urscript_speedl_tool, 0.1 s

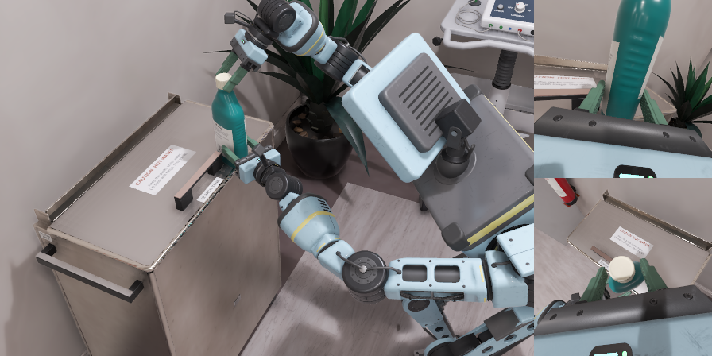R -142 765 1268, -65 73 -21, -32 -1 95, 58. L -127 952 1245, -59 -5 81, 81 -1 59, 59. Camera 1858, -3 65 76, 100 5 0

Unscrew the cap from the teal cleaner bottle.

speedl(in_tool([0.002, -0.003, -0.001, -0.99, -0.01, 1.03]), a=5) # right
rq_move(121) # right
speedl(in_tool([0.000, 0.000, 0.000, 0.00, 0.00, 0.00]), a=5) # left
rq_move(140) # left
